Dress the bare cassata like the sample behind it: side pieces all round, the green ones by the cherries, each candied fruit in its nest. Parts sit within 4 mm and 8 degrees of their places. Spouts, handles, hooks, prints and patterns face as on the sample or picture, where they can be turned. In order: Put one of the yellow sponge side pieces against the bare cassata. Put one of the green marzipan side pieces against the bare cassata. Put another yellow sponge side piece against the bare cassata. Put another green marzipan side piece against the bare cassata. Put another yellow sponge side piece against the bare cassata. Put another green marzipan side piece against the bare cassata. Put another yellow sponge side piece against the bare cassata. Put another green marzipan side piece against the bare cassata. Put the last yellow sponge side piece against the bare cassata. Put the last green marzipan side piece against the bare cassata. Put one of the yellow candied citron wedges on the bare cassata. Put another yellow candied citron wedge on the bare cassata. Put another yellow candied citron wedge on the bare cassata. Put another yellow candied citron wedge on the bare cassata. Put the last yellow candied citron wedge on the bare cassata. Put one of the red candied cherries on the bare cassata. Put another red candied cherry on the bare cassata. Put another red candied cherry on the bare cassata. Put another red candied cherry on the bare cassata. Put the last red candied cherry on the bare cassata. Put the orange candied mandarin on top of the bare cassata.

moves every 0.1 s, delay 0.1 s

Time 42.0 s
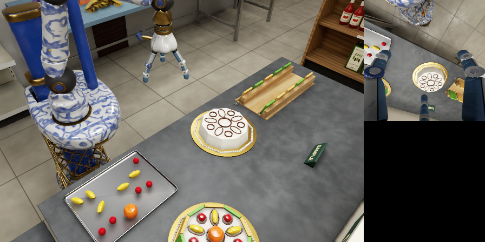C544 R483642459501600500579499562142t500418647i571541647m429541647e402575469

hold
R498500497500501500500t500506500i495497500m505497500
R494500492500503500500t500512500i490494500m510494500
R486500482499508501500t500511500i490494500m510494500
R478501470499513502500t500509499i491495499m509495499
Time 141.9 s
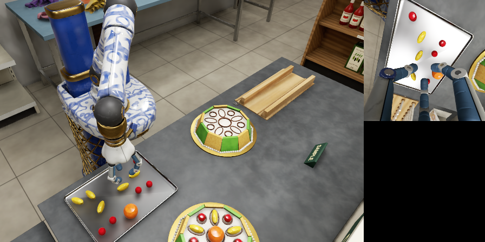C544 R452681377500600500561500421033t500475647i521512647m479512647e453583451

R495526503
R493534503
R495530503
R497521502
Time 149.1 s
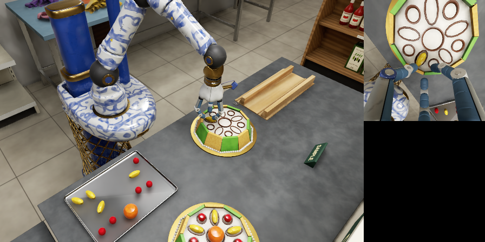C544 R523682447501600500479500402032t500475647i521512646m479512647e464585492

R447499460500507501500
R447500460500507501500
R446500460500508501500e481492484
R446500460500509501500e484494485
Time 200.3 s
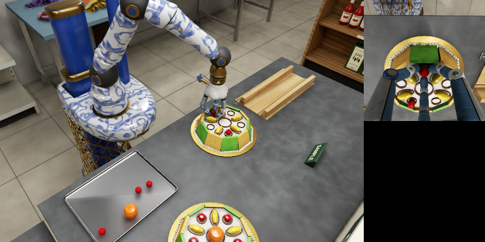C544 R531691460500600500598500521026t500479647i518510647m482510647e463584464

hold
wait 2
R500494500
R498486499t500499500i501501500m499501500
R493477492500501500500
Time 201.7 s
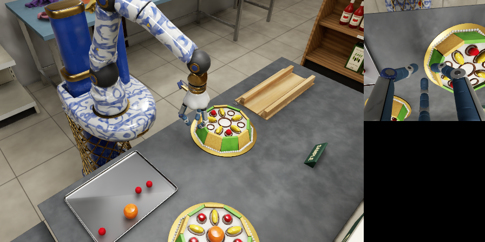C544 R509680431500600500599500513032t500476647i521512647m480512647e445577462

R462499451499505500500
R462500450500505501500
R462501450500505501500
R462500450499505500500
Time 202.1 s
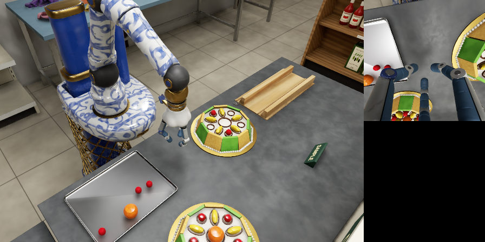C544 R492680409501600500600499506032t500476647i521512647m480512647e440577458

R462499451499505500500
R462500451499505501500
R462500450499505501500
R462500450499505500500
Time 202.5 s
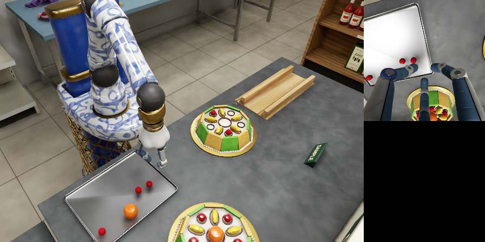C544 R475680388500600500600500499032t500476647i521512647m480512647e438579450

R462500450500504500500
R462500450500504500500
R463501450499505501500
R463507452499504501500
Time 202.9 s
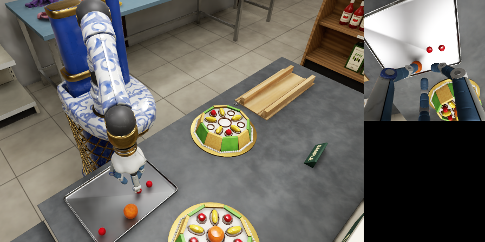C544 R459680366501600501600499492032t500476647i521512647m480512647e436585437

R466516454499503500500
R471527461499503500500
R478534471499503500500
R487530482
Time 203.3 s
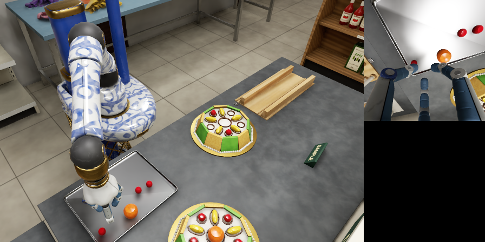C544 R444687346500600501599500487032t500476647i521512647m480512647e433595422

R494521490499501500500
R498510496
R500503499
R501500500499500500500
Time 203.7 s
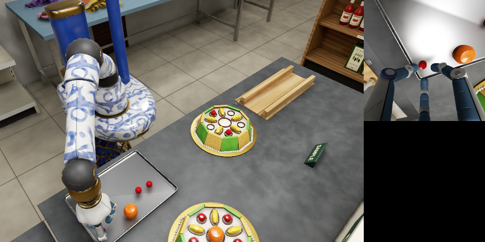C544 R440696341500600501599500485032t500476647i521512647m480512647e432602415

hold
R500500501
R499504501
R498509501
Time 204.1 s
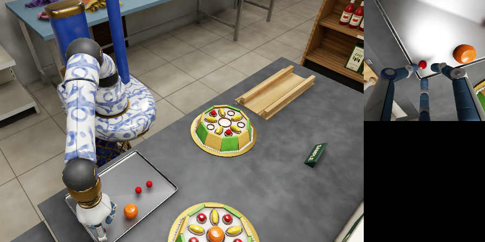C544 R440696341500600500599500485032t500476647i521512647m480512647e432601416

R498513500
R498513500t500503500i497498500m502498500
R499511500t500506500i495497500m504497500
R499508500m504497500
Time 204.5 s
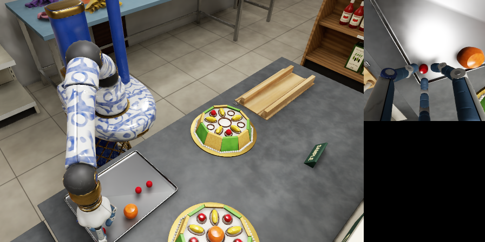C544 R439701341500600500599500485031t500477647i520512647m480512647e432603414

Rt500506500i495497500m505498500
Rt500506500i495497500m505498500
Rt500503500i499499500m505498500
Rt500503499i496498498m503498499
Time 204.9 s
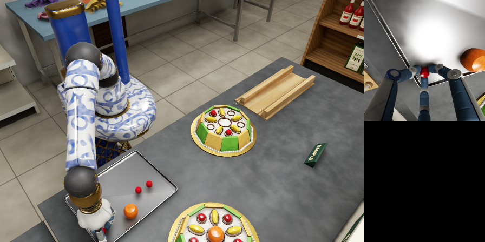C544 R439703341500600500599500485019t500484647i516509648m485509647e432604414

Rt500506497i492495495m507496496
Rt500504497i493496496m505497496
R500499500
R501493501i494497498m504497498
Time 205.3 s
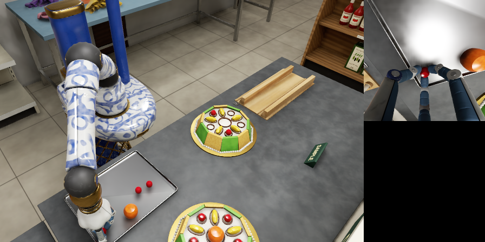C544 R439703341500600500599500485017t500484647i515509647m486509647e432604414

R502483502i495497498
R506467505
R511455509
R523457521
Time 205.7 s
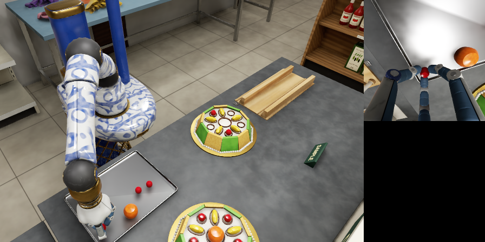C544 R440696342500600500599500485017t500484646i515509647m485508647e432600417

R536467532500501500500t500505498i494496497m506497497
R545482539i493495497m507496497
R548493542i493495496
R549498543
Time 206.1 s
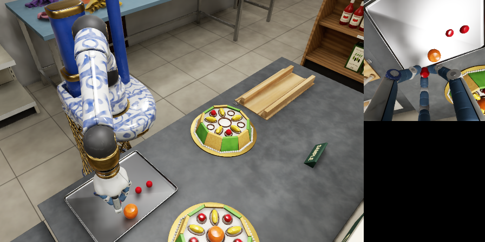C544 R454681354500600499599500484017t500484646i515508647m485508646e436590429

R549499544501501500500t500506498i492496496
R550499544
R549499543501501500500
R549498543
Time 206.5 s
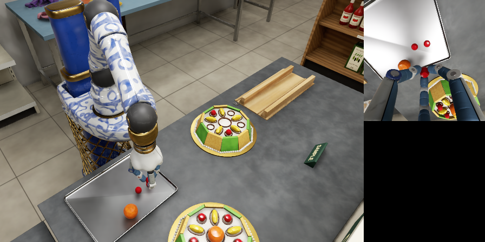C544 R475681373500600499599500483017t500484647i514508647m485508646e442584440

R549498543t500505498i494496497m506497497
R549499543500501500500t500504499i495497498m505498498
R549499543t500504498i494496497m505497497e518501515
R549498543i495497498m504497498e519502514
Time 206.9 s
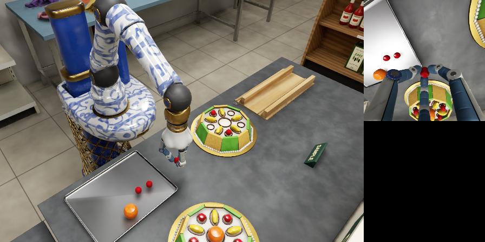C544 R497680392499600499598500482017t500484647i515508647m485508646e448583448

R549498543501501499500
R549499542m505497498
R549499542500501500500m505498498
R550499543
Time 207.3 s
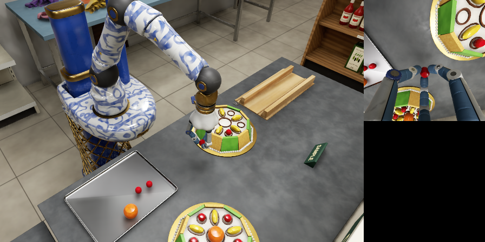C544 R518680411500600500598500481017t500484647i515508647m485508646e457584453

R550499543
R549499543501501499500
R548499542i493496497m506496497
R545505540t500505498i493495496
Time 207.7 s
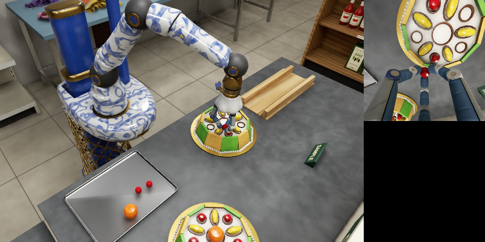C544 R540679429499600500598501479017t500484646i515509647m486509646e468590457

R540511535i492495496
R527515523
R513515511m507496497
R504510503i494496497m506497497
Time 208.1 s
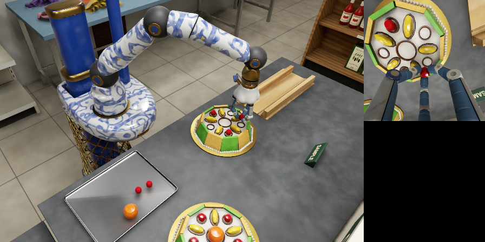C544 R556683444499600500598501479017t500484647i515508647m485508646e480598461

Rt500504499i495497498m504498498
R500500500
Rt500504498
hold
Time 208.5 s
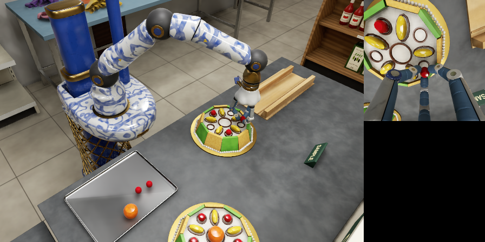C544 R557686445500600500598500479017t500484647i515508647m485508646e481599461

hold
R499506499
R498512498
R498513498
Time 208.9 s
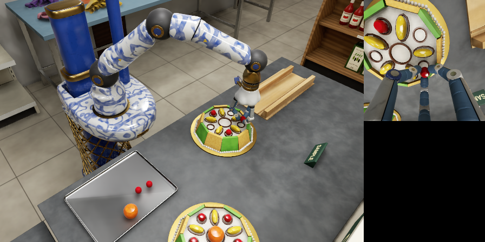C544 R557687445500600500598500479017t500484646i515508647m485509646e481599461

R499509499t500503499i496497498m503498498
R500504500t500501500i499499500m501499500
Rt500499500i501500500m499500500
Rt500499500i501501500m499501500
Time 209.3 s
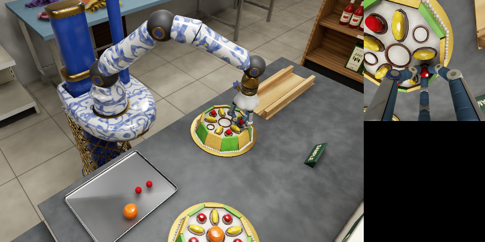C544 R557691445500600500598500479018t500484647i515508647m485509646e482600460

R500500500t500498500i502501500m498501500
Rt500498500i502501500m498502500
Rt500495500i504502500m497502500
Ri503502500
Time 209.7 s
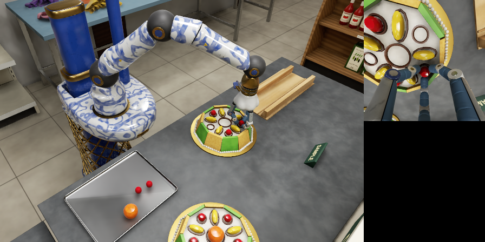C544 R557691445500600500598500479022t500482647i517510647m483510647e482600460

hold
hold
Ri500500499
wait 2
R500494500
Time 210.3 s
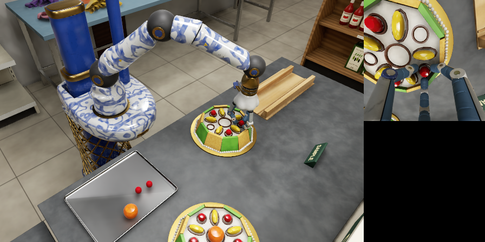C544 R557691445500600500598500479029t500477647i520511646m481511647e482600460

R498487499t500499499i501501500m498501500
R491477494499501500500
R482472487500502500500t500499500
R468480477500503500500
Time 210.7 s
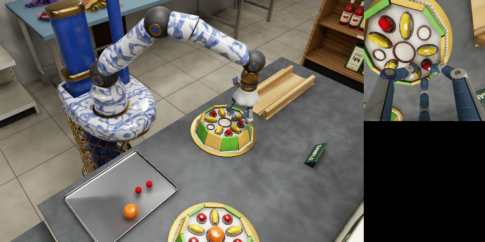C544 R555684443500600499598500478031t500477646i520512646m479512647e480598461

R457492469500503500500
R451498465500504501500
R450499464500505501500
R450500464500505501500
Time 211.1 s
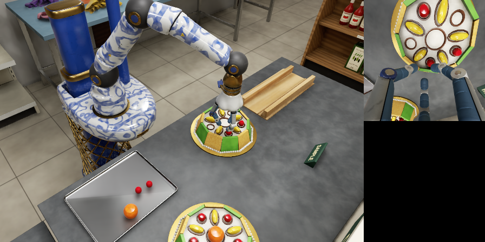C544 R536680429500600500596500473032t500476647i521512646m479512647e467589458

R450500464500505501500
R450499464500505501500
R450499464500506500500
R450500464500506500500
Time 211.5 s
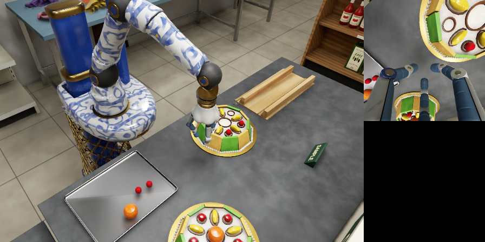C544 R514680414500600500594500466032t500476647i521512646m479512647e455583456

R451500464500506501500
R451500464500505501500
R451501464500505501500
R452507464500505501500
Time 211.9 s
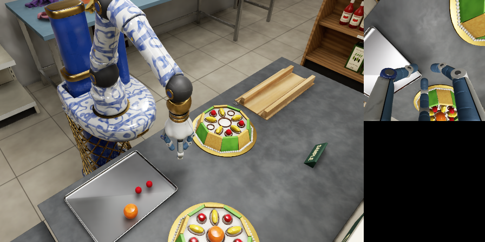C544 R493680398500600500591500458032t500476647i521512646m479512647e446580453

R455517467500505501500
R462528473500504500500
R471533479499503500500
R483528487
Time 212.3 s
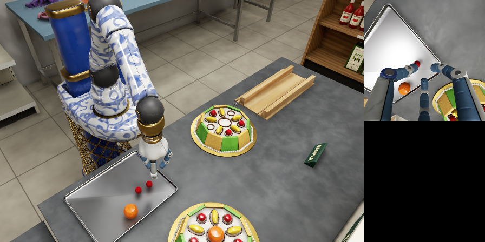C544 R475689385501600500588500452032t500476647i521512646m479512647e443582447

R491519494
R496509498
R499503499
hold
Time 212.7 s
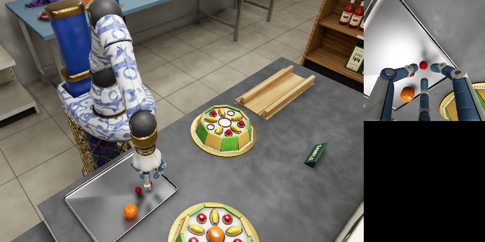C544 R471696382500600500587500451032t500476647i521512646m479512647e444584442

hold
R500503501
R499508501500501500500
R499512501
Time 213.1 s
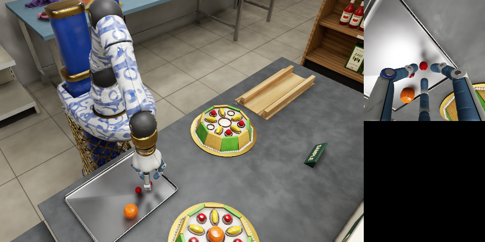C544 R471697382500600499587500451032t500476647i521512646m479512647e444585441

R499513500t500503500i498499500m502499500
R500511500t500505500i496498500m504497500
R500508500t500505500i496498500m504497500
Rt500505500i496498500m504497500
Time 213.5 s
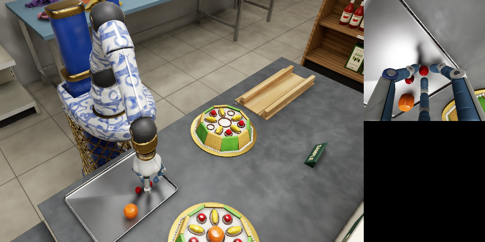C544 R471703382500600500587500450026t500480647i518511646m481511647e446586439

Rt500505500i496497500m505498500
Rt500505500i496497500m505498500
Rt500501500i500499500m501500500
Rt500504498i495497497m505497497
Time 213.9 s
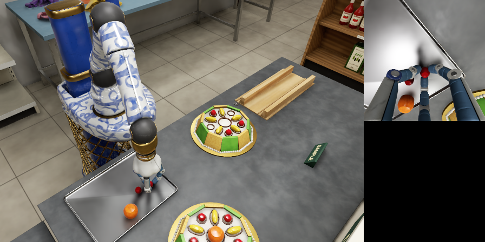C544 R471703382500600499587500450018t500484647i516509647m485509647e446586439

Rt500506497i492496496m507495496
R500499500
R501493501
R502484502i494496497
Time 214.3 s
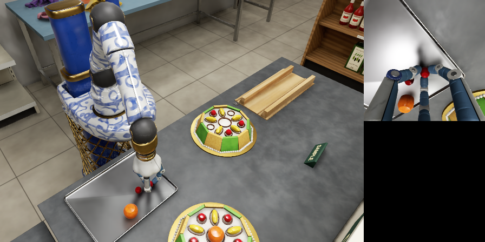C544 R471703382500600500587500450017t500485647i515509646m485508647e446586439

R504470505
R508459509m507497497
R519458520501501500500
R530465531501502500500
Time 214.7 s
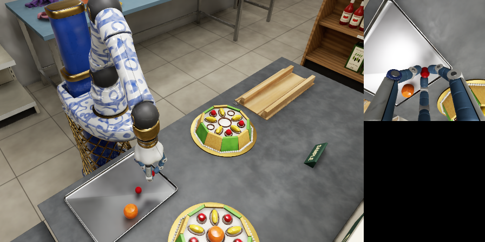C544 R474689385500600499587499450017t500485647i515509646m485508647e443582445

R538479539500503501500
R542491544500503501500
R543497546501503500500
R543498546501503499500
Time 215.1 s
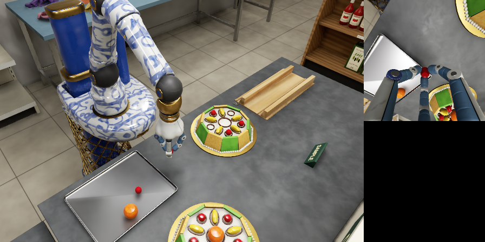C544 R490681403499600499585500447017t500485647i515509646m485508647e443579456

R543497545501503499500
R544497545
R544498545500502500500
R543499545500503500500
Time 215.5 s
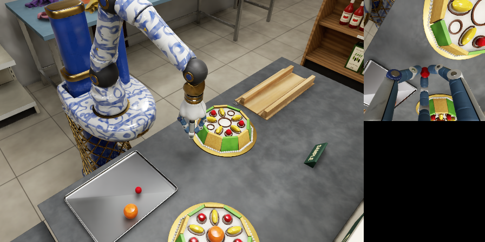C544 R509680423500600500583500444017t500485647i515509646m485508647e448579461

R539504542
R534511536501501499500
R523515523
R511515512
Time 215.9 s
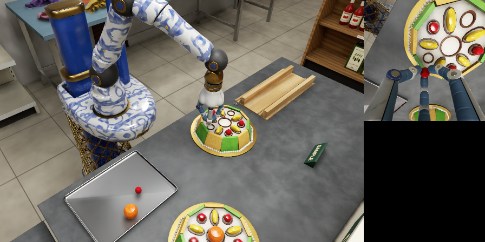C544 R525683440499600500581501441017t500485647i515509646m485508647e456581463

R504509504
hold
hold
hold
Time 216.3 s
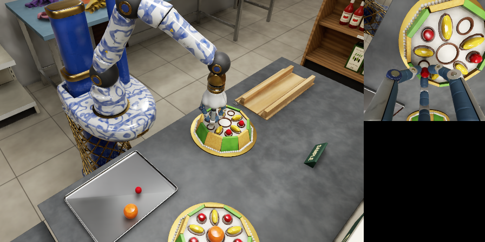C544 R527686442500600500581500441017t500485647i515509646m485508647e460583463

R499506500
R499511501
R500512500i494497497m506496497
R500509500t500504498i495498498m505497498
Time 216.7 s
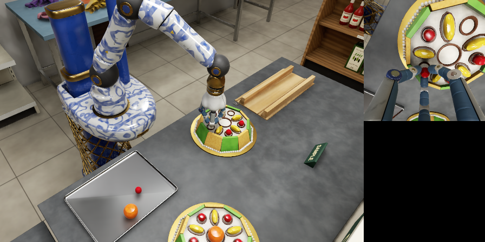C544 R527689442500600500581500441017t500485647i515509646m485508647e460583463

Rt500501499i498499499m502499499
Rt500499500i501500500m500501500
R500500500t500499500i501500500m499501500
Rt500498500i502501500m498501500
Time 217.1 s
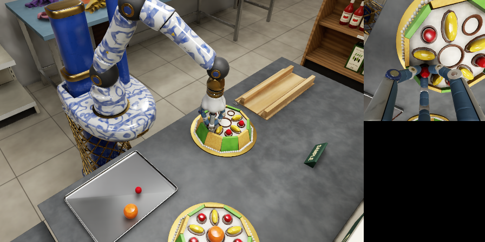C544 R527691442500600500581500441019t500484647i516509647m484509647e462584462

Rt500497500i502501500m498501500
Rt500495500i504502500m496502500
Ri502501500m497502500
Rt500497500
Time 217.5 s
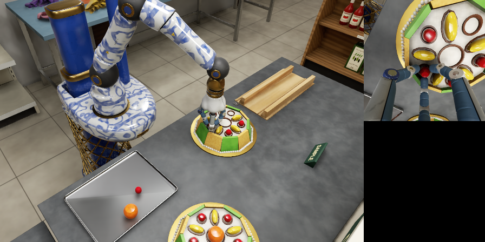C544 R527691442500600500581500441026t500479647i519511647m482511647e462584462

hold
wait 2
R500494500
R499487499t500499500i502501500m499501500
R493477493500501500500
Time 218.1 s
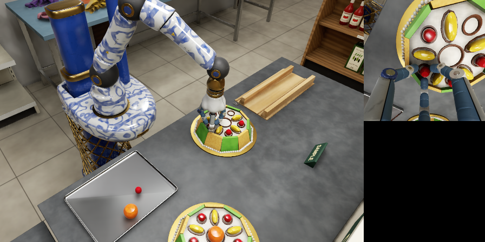C544 R527690442500600500581500441029t500477647i519511647m480511647e461584462

R485471485t500499500
R473479473500501500500
R462491462500502501500
R457498457500503501500
